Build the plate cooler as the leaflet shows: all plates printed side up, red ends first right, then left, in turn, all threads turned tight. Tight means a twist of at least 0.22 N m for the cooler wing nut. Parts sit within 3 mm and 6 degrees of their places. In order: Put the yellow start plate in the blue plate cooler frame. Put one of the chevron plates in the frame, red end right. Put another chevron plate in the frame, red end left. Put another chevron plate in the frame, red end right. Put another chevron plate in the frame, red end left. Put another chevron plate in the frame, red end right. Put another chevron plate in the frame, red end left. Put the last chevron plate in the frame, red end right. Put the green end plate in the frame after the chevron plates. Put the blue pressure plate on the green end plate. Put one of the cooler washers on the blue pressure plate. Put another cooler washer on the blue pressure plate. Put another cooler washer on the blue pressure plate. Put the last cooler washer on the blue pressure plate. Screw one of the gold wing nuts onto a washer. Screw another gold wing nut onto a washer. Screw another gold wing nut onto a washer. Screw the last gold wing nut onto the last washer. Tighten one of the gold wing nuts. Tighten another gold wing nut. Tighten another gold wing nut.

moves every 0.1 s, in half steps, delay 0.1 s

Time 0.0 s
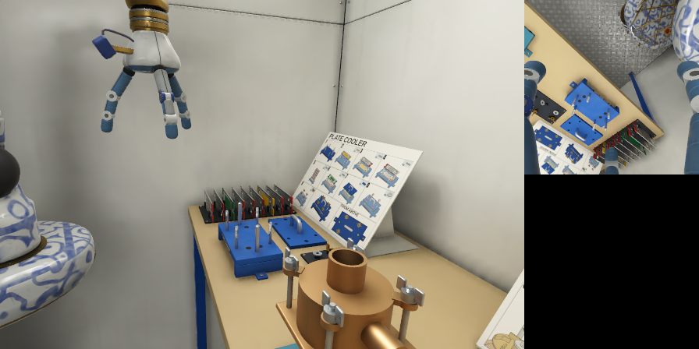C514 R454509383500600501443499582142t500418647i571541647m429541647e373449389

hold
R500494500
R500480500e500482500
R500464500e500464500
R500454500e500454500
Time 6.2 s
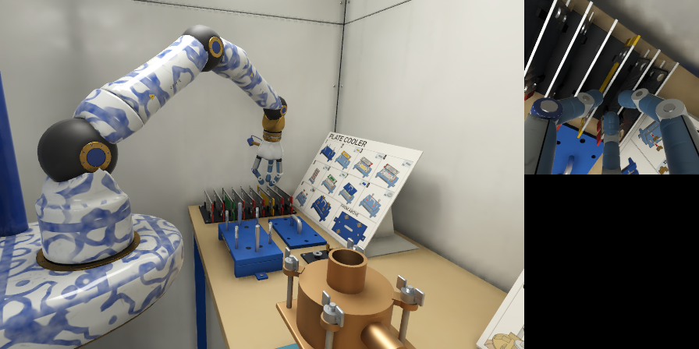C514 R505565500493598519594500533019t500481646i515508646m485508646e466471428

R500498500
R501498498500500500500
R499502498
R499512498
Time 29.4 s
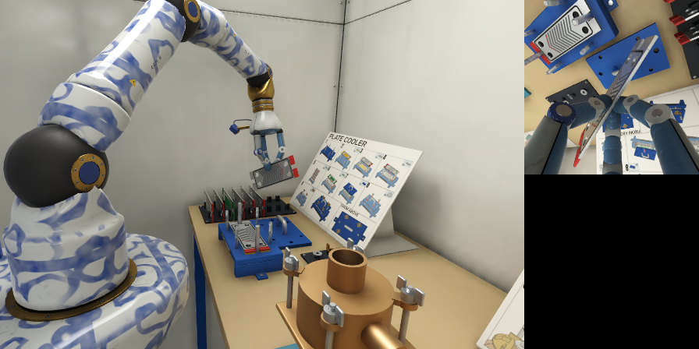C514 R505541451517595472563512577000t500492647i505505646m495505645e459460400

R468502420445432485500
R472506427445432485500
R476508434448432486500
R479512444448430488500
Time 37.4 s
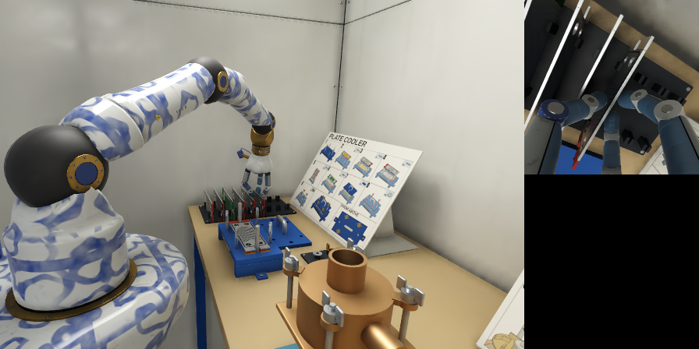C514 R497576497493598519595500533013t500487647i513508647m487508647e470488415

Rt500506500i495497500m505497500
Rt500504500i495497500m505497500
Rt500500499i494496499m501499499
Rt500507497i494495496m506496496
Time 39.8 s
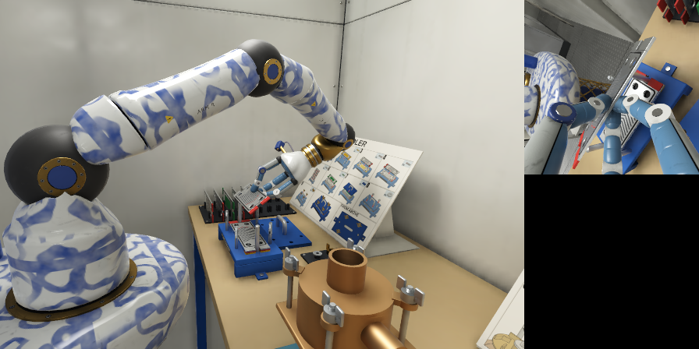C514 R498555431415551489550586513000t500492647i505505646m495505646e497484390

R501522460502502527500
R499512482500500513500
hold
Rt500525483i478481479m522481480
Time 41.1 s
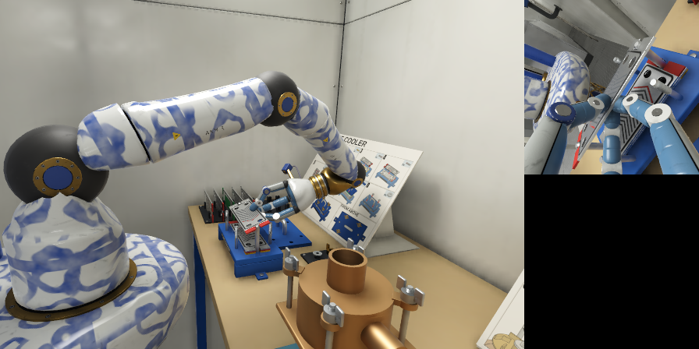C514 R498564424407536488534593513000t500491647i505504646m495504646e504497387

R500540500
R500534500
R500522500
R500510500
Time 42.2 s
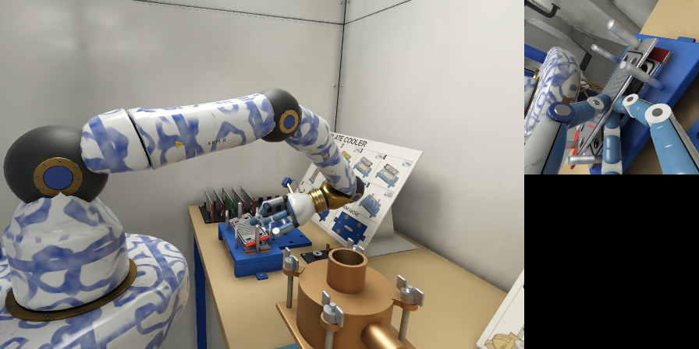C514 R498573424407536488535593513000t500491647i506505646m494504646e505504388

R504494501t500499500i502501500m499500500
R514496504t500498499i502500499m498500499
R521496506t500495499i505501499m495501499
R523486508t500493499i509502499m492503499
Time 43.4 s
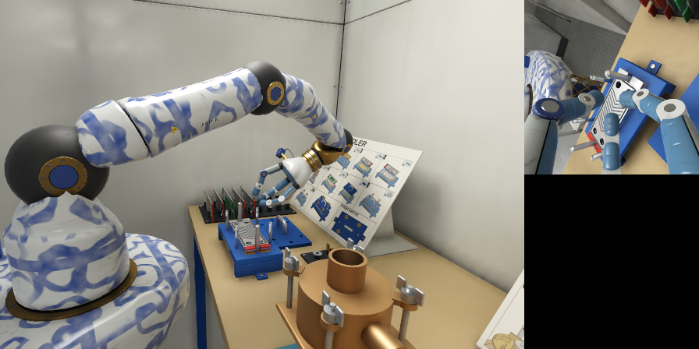C514 R500560442424563486562578511020t500482647i515509647m484509646e496490395

R477510640524496428500
R475510639532494434500
R470512636537492441500
R467510621536492452500
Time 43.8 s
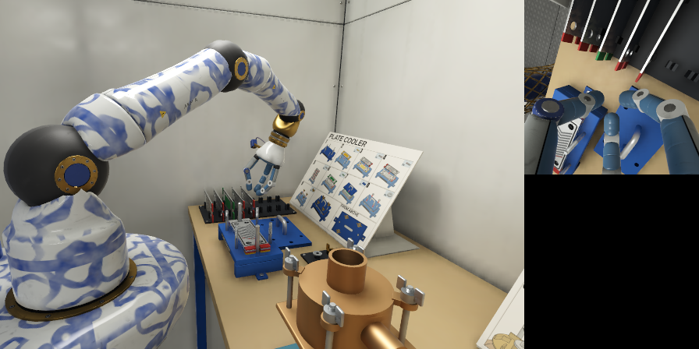C514 R496563471464593496591535522020t500482647i515509647m484509646e478481406

R469512599533492463500
R478520565526494475500
R486530538517496487500
R494540516
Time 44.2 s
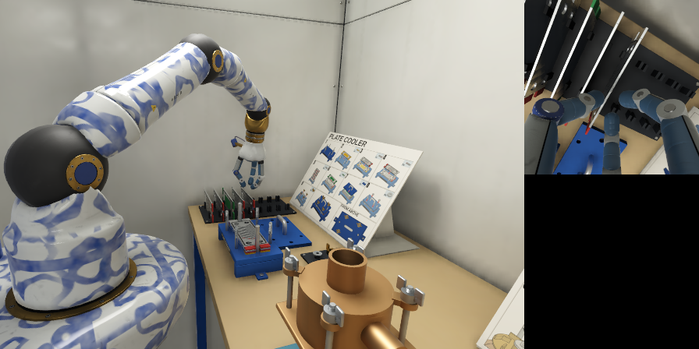C514 R490567492490598516595504532020t500482647i515509647m484509646e467478411

R499546504
R500536500
R501522498
R499512498
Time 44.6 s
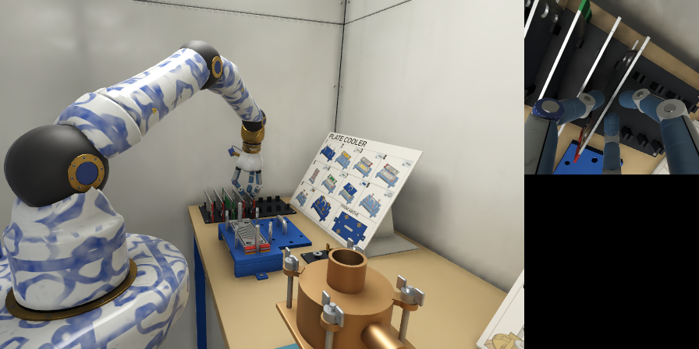C514 R489575495492598519595501532020t500482647i515509647m484509646e467481413

hold
hold
hold
Rt500503500i498498500m502499500
Rt500505500i496497500m504497500
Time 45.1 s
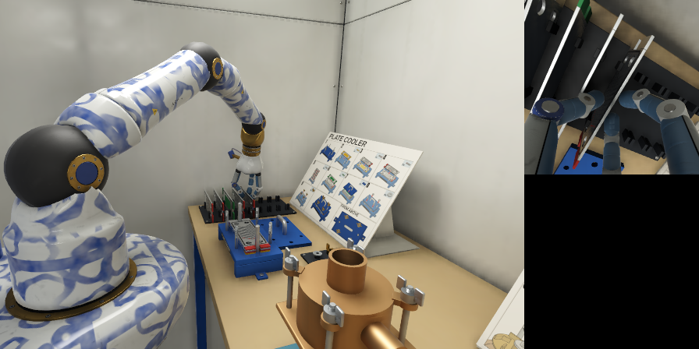C514 R489576495492598519595501532020t500482647i515509647m484509646e467481413

Ri496497500
Rt500505500i495497500m504497500
Rt500505500i495497500m504498500
Rt500505500i495497500m504498500
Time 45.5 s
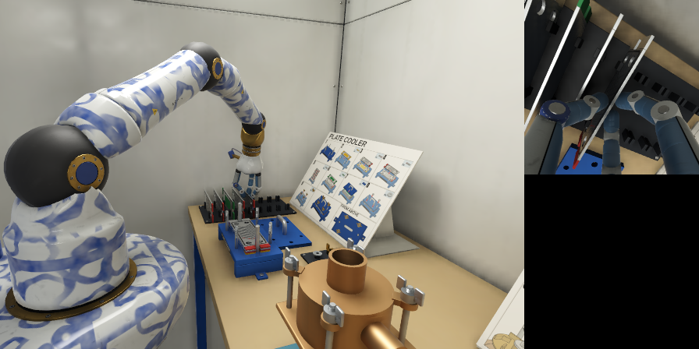C514 R489576495492598519595501532009t500488647i511506647m488506647e467481413

Rt500500499i495497500m505498500
Rt500499499i494496499m500500499
Rt500510495i489493492m510493493
Rt500520489i481488484m520488485
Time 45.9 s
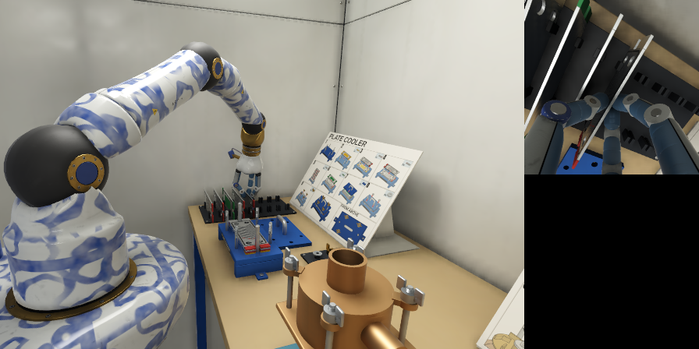C514 R489576495492598519595501532004t500488647i506504648m491505646e467481413

R502496499t500526485i475484477m526485479
R502484499
R500468500t500523486i477483479
R499442498t500522486
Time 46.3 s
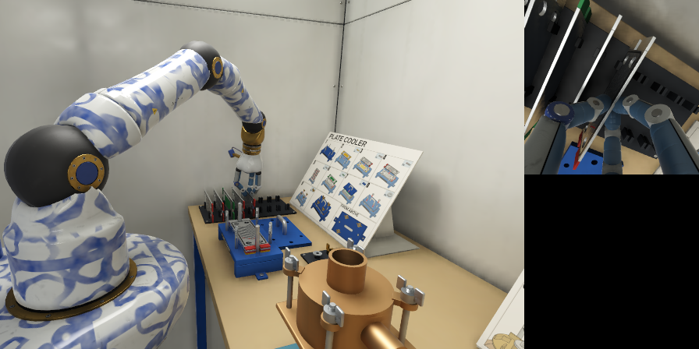C514 R489574495492598519595501532000t500492646i505505646m494505645e467481413

R499420496499498498500
R495420483494492493500
R488434468484482490500
R481448443474468483500
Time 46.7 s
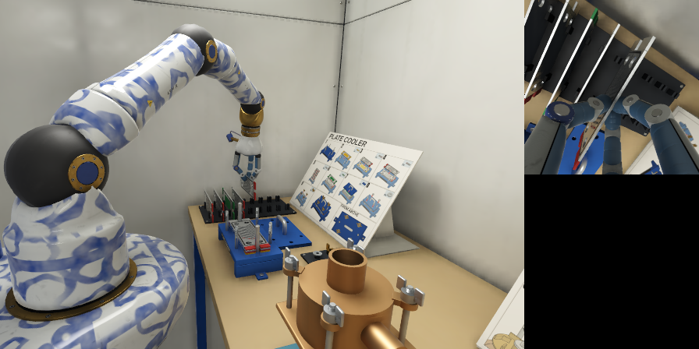C514 R489559492495599516593499536000t500492646i505505646m494505645e465474410

R476456420464454477500
R474458401456444473500
R480460391452438473500
R486466391451434475500i475484478
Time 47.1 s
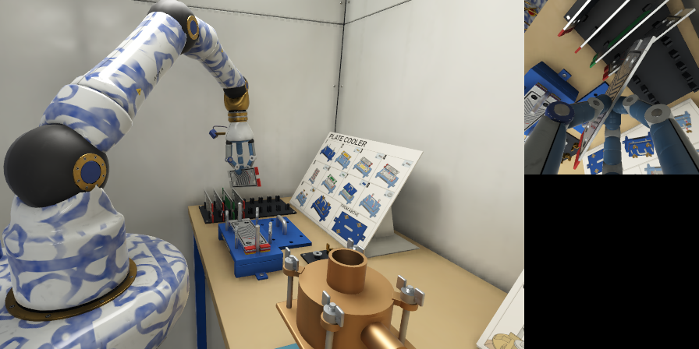C514 R484550474510599492575498566000t500492646i505505646m494505645e456465406

R493472393449434476500
R499480398449434476500
R503486405447432478500
R505492413446432481500
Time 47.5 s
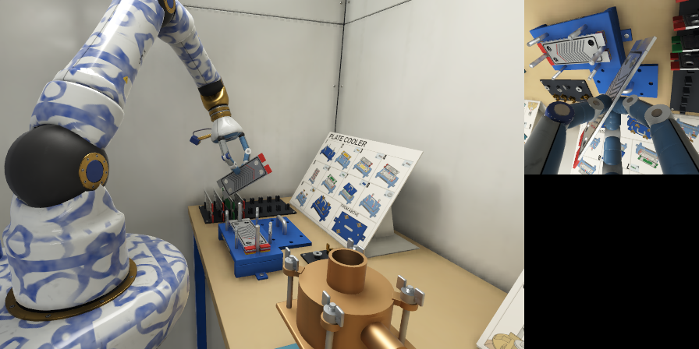C514 R484545451537588471536516592000t500492646i504505646m494505645e447455398

R507496419447434483500
R509502426447434483500
R509508433447434483500
R509514441447434485500
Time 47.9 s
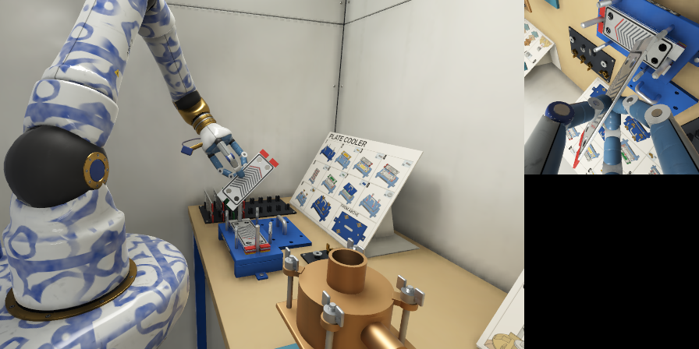C514 R487544435563569466495548588000t500492646i504505646m494505645e442450393

R507518448445434485500
R503524455445436485500
R501530462446436487500
R497536468444436488500
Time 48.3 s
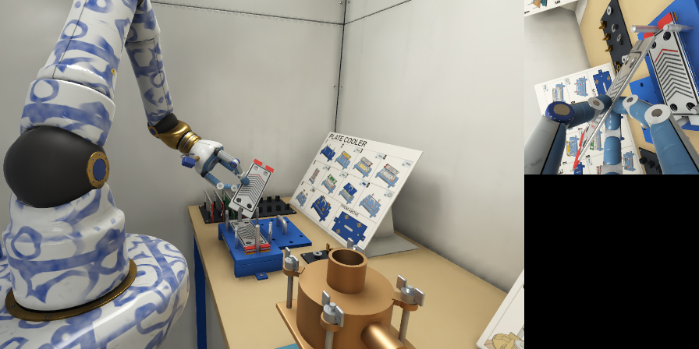C514 R489548425584550478467578553000t500492646i504505646m494505645e438449391

R493538471446436487500
R491538476450442488500
R489536478457452490500
R492528486471466494500
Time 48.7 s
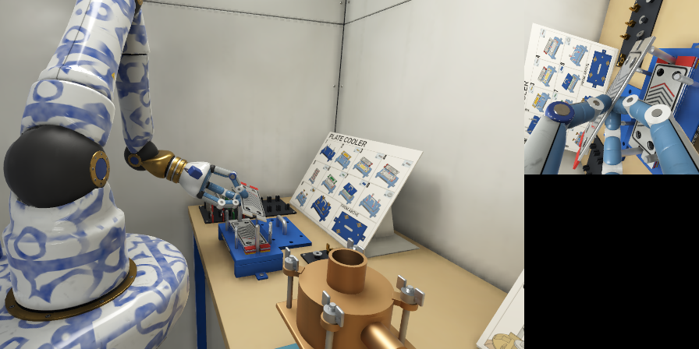C514 R489555420592538501462592503000t500492646i504505646m494505645e434452396

R493518492482480497500
R496508495491490498500
hold
hold
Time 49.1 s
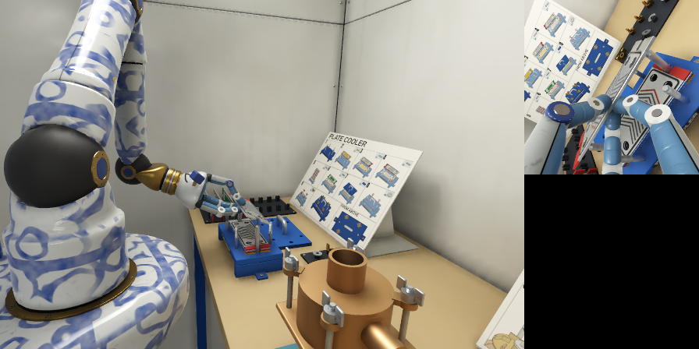C514 R487559418593536510465593487000t500492646i504505646m494505645e432455400

R500508500
R500518500502498501500
R500522500
R501524498
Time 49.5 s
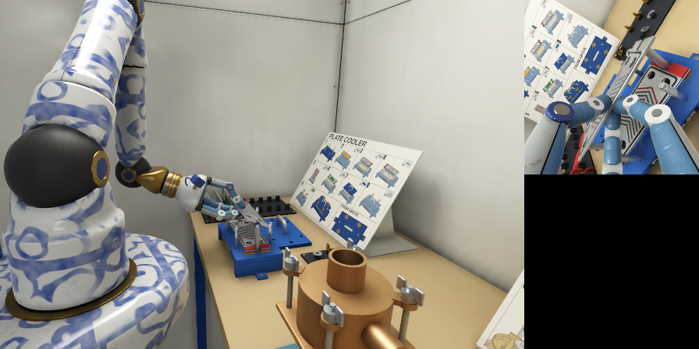C514 R487561418592537511465593487000t500492646i504505646m494505645e432457401

R499526498
R498528499
R500534500
R500536500
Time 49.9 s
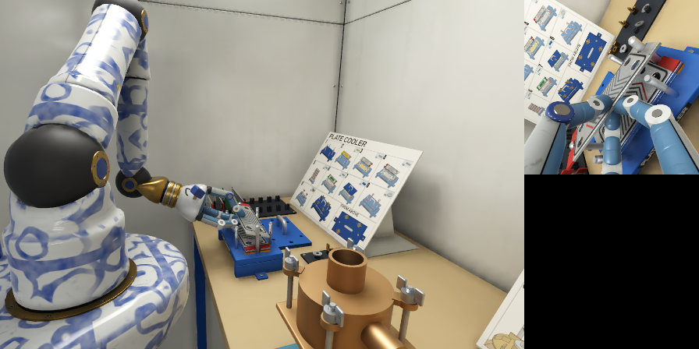C514 R487567418592537511465593488000t500492646i504506646m494504645e432462407

R500530500i476482478
R500520500
R499510498i476483478
hold
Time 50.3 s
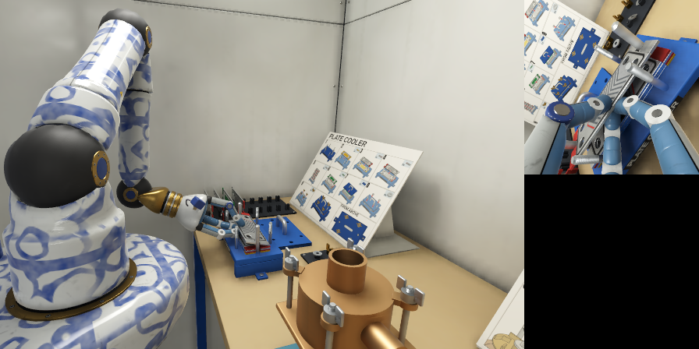C514 R487572418592536511465593488000t500492646i504505646m494505645e432468412

hold
hold
R500498500t500511494i487491490m513492491
R500496500t500499500i499500500m501500500
R498496499i501500500m499500500
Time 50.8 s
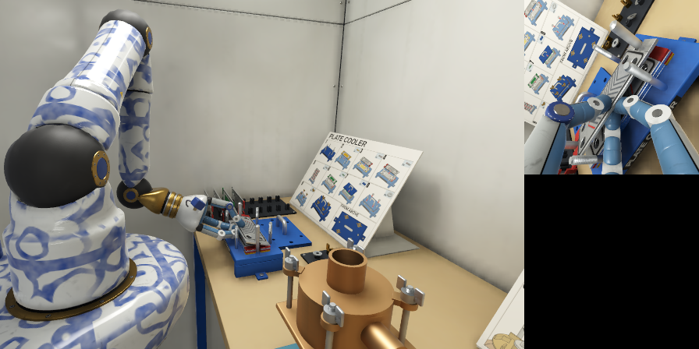C514 R487572418592537511465593487000t500492646i505506646m494505645e432468412

R495496497t500498500i501500500m499500500
R488496495t500498500i501500499m499500499
R479494494t500497500i502500499m498500499
R477484492502500499500t500494500i508502499m493502500
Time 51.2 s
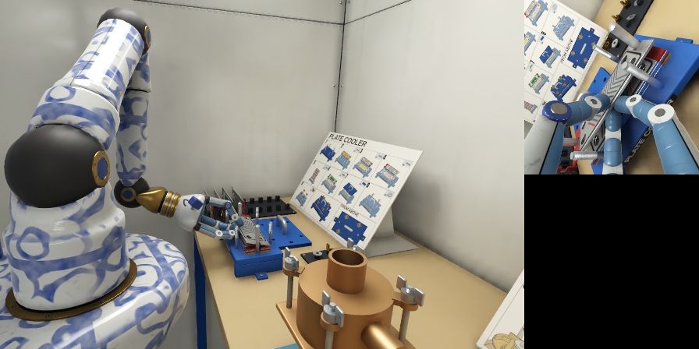C514 R485572417592537511465593487006t500489646i507508646m491507646e431467411

R479470494504504501500t500494500i509502500m491503500
R489454497509514503500m491502501
R499444502519526507500m497500501
R505462509531540512500i501500501m500499501
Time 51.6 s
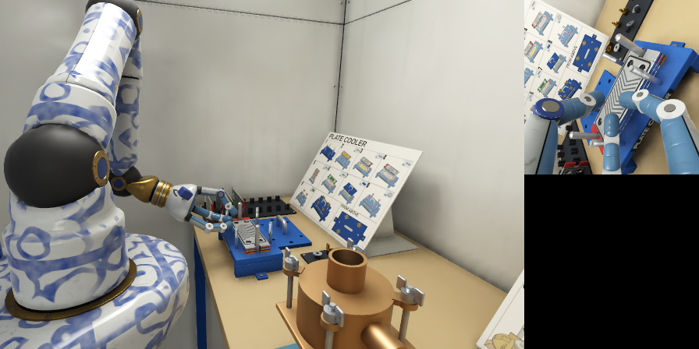C514 R482564416592538507462592495020t500483646i515509646m483510646e430461406

R504484513540554515500m502499500
R498498520544562516500
R495500525547564517500m501500500
R493500531549566517500
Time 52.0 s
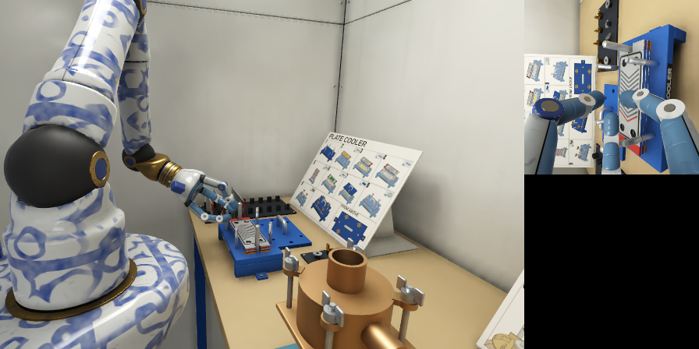C514 R481562419586549484459583538020t500482646i515509647m484509646e434455400

R490502536549566517500
R487502546549566517500
R485502553549566517500
R484502559547566517500
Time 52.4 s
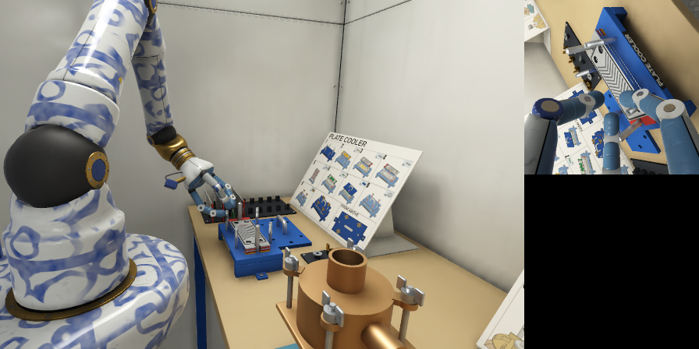C514 R478562427566567467480557579020t500482646i515509647m484509646e439454399

R487502567547566517500
R490502576547566517500
R492502584545566518500
R496502591546568520500
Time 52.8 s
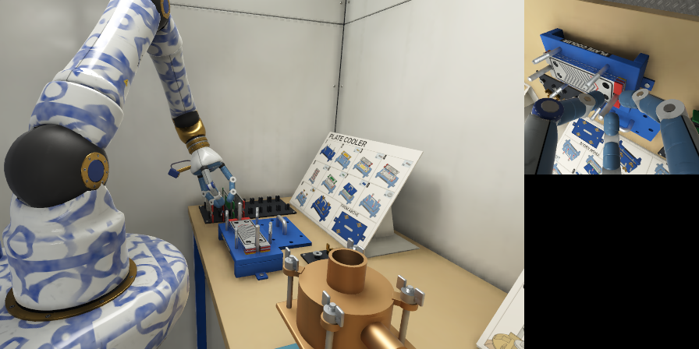C514 R474563442540585467520527594020t500482646i515509647m484509646e445456400

R500502596546568520500
R507504600546568522500
R513504605546568522500
R522504608544566522500
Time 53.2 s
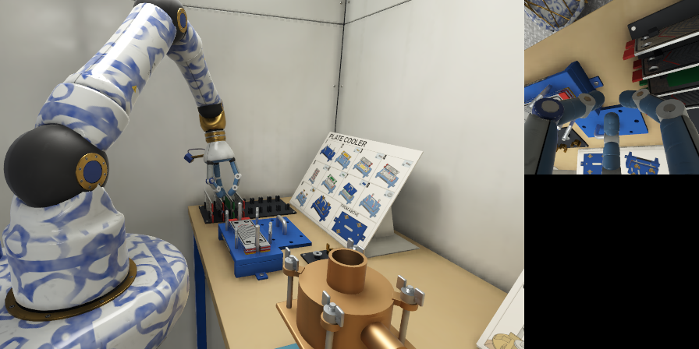C514 R474564464514598484563504578020t500482646i515509647m484509646e451461404

R530506608543564525500
R533508597540556523500
R534508578535546519500
R523518549522532512500
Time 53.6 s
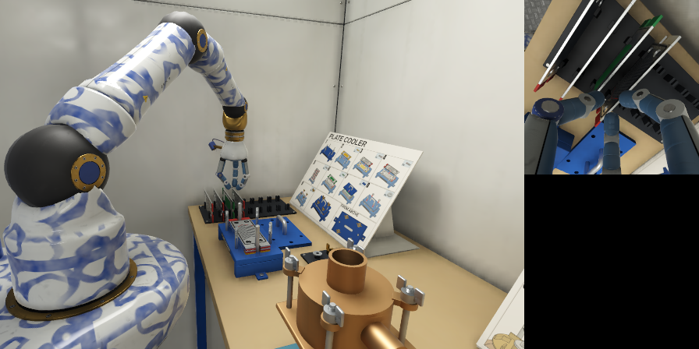C514 R479565486496599510590499543019t500482646i515509647m484509646e460469408

R514530525513518509500
R505540511
R502542501
R499536498502500499500
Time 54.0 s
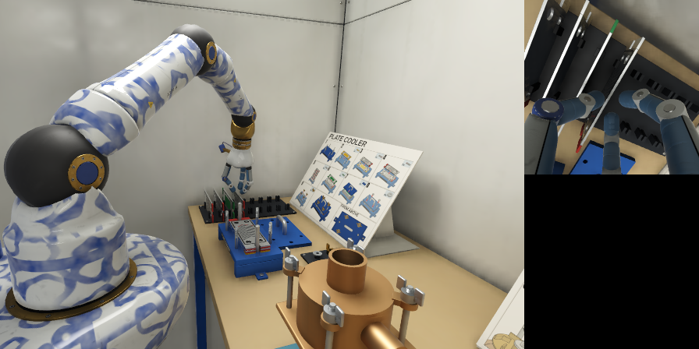C514 R482572492492598519595501532019t500482646i515509647m484509646e464474410

R499524498
R500510500
hold
hold
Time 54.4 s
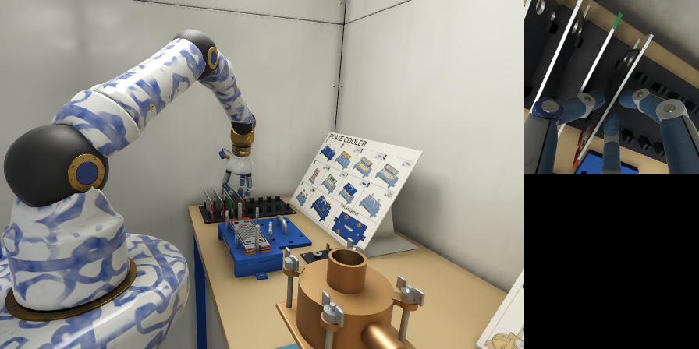C514 R482576492493598519595501532019t500482646i515509647m484509646e465476411

hold
Rt500504501i495497500m504498500
hold
Rt500504500i495497499m504498500
Rt500506500i495496500m504497500
Ri495497500m504497500
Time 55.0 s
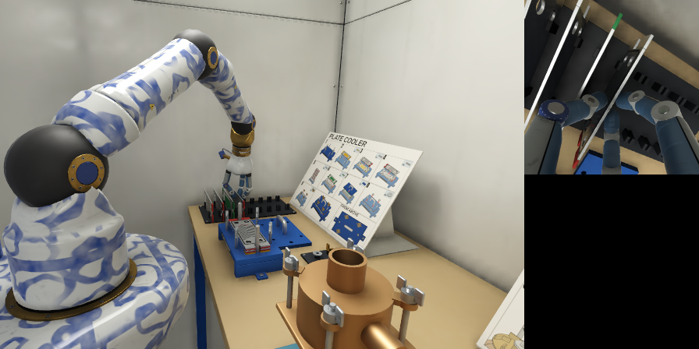C514 R482576492493598519595501532011t500486647i511507647m488507647e465476411

Rt500505500i496497500m504497500
Rt500502499i496497499m501500499
Rt500510494i489492492m511494493
Rt500518489i479487484m520488485
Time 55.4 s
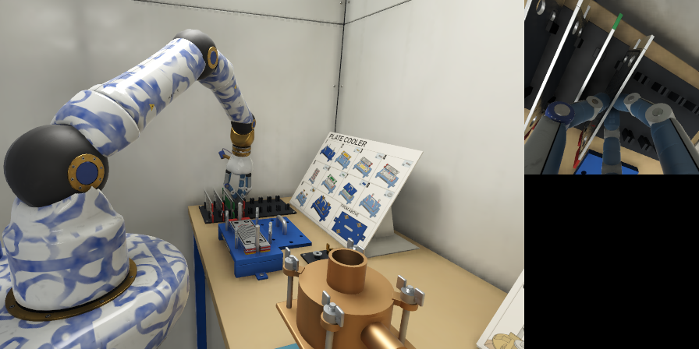C514 R482576492493598519595501532004t500489647i507505648m491506647e465476411

Rt500524484i473483476m526484479
R500490500i475483478m523485481
R500472500m524485480
R503448495498500501500t500522486
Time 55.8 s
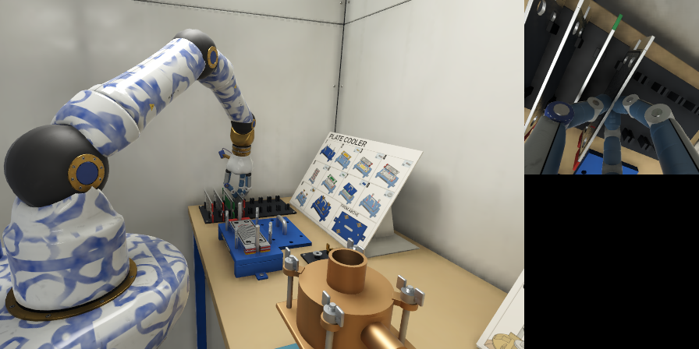C514 R481575492493598519595501532000t500491646i505504646m494504644e465476411

R507426488497500503500i476483479
R516424470490502509500
R526436446482504516500
R535450416473506527500
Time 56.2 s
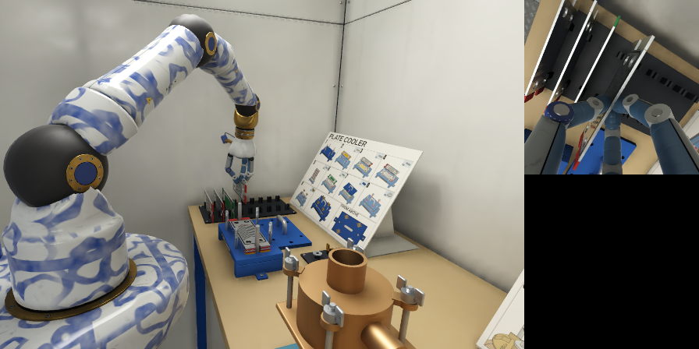C514 R483561487488598515595506531000t500491646i505504646m495504644e465470407

R538456390468506539500
R539462373465506550500
R534472364465506558500
R531490359470504567500
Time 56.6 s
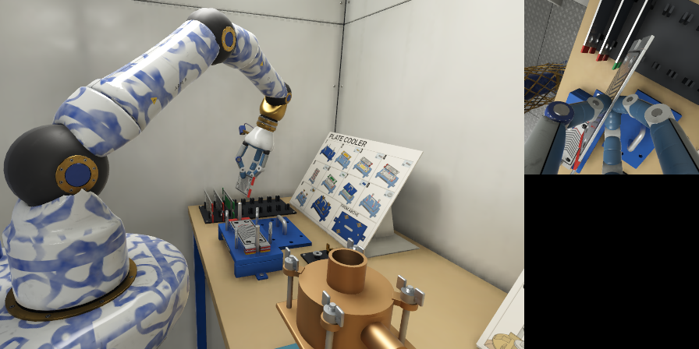C514 R490552463461592495589540522000t500491646i505504646m495504644e475469400

R526508358479504575500e602556449
R527526367486506579500e603574446
R529538381495506575500i475484478
R523540410501506560500
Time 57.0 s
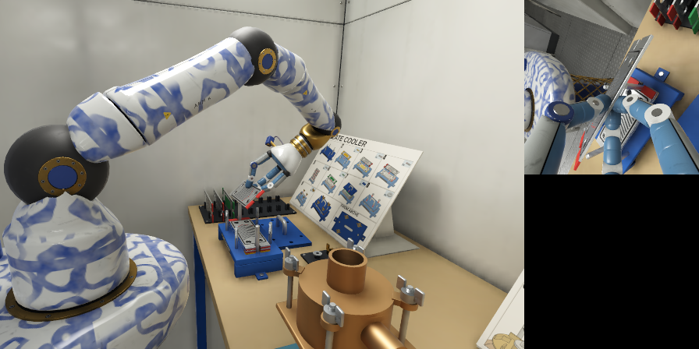C514 R495553435420559488557581512000t500491646i505504646m495505644e494479389

R516532441502504541500
R509520468501502523500
R502508487501500510500
hold
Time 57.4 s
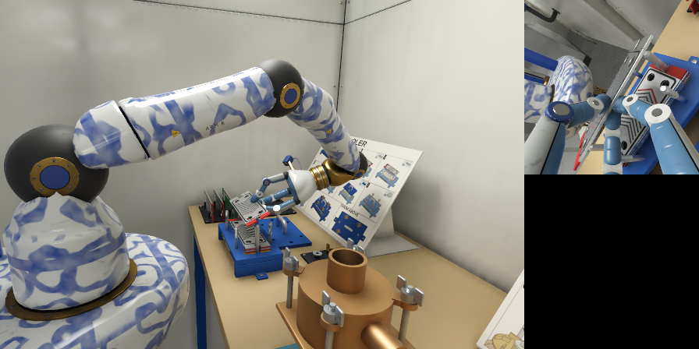C514 R498559424407536491535593512000t500491646i505504646m495505644e505492383

R500500500
hold
R500500500
hold
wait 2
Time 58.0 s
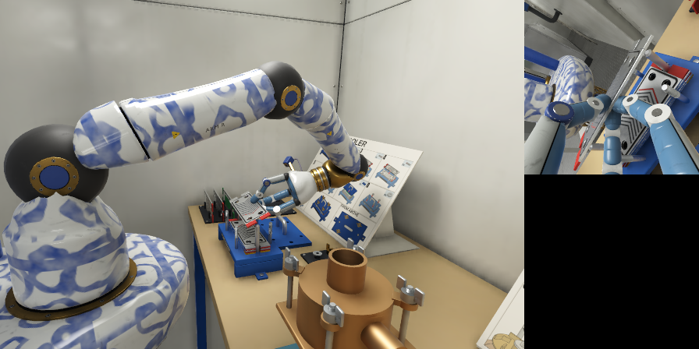C514 R498559424407536491535593513000t500491646i505504646m495505644e505493383

R498500499
hold
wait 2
R500508500498500501500
R500516500498502499500
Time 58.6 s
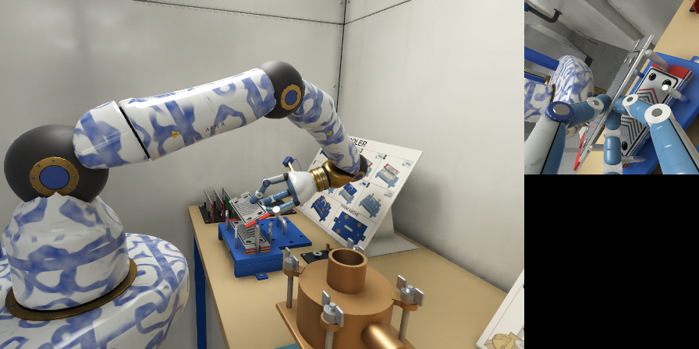C514 R498559424407536491535593513000t500491646i505504646m495505644e505493383

R500522500498502499500
R499522498
R500524500
R500528500
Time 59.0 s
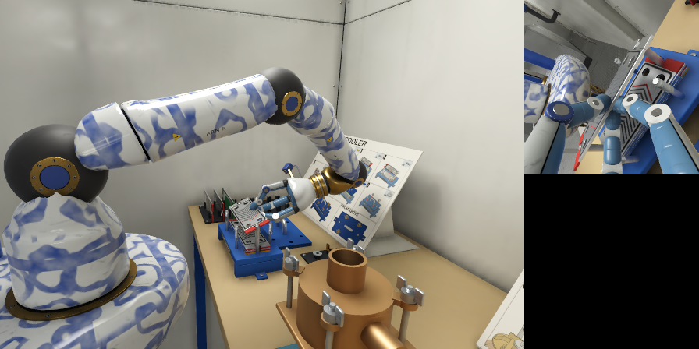C514 R498563424407536491535593511000t500491646i505504646m495504644e506495383

R498534501
R498534501
R500528500
R499520498
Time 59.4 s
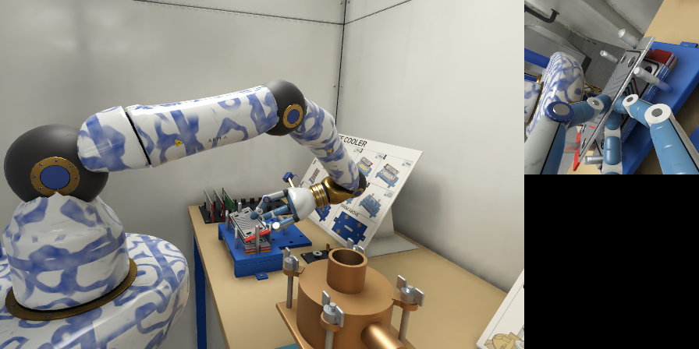C514 R498570424407536491535593511000t500491646i505504646m495504644e507500384

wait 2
R498500501
hold
Rt500517490i480487484m518489486
Rt500506497i493495496m507496496
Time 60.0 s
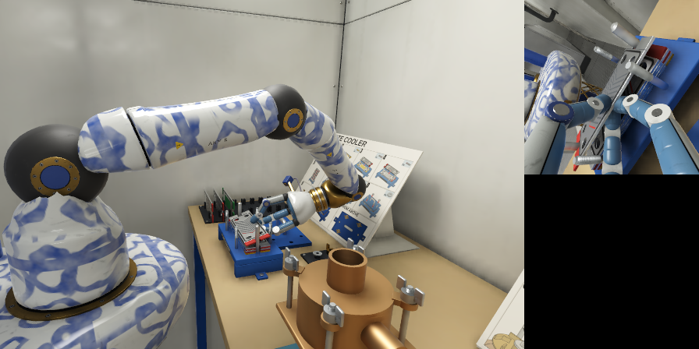C514 R498572424407536491535593511000t500491646i505505646m495505644e507502385

R498498501t500499500i501500500m499500500
R500496500t500499500i501500500m499500500
R502496501t500498500i501500500m499500500
R509496503t500498499i502500499m498500499
R518496505t500494500i506502499m495502500
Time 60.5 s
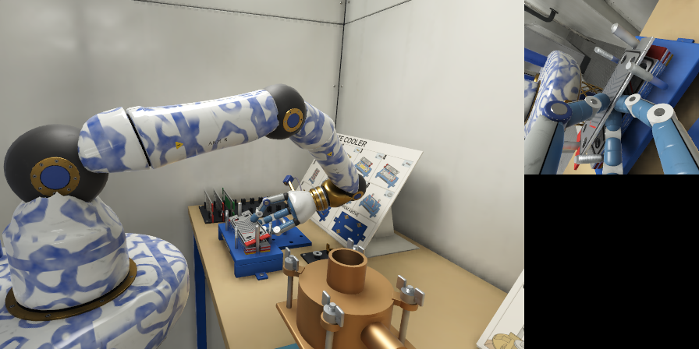C514 R499571424407536491535593511005t500489646i507507647m492507645e507502385

R523488508i509503499m492503500
R519474513499500498500t500495501i509503500m491503501
R502450527497498489500i505501501
R482434543493496477500i501500501m498500501
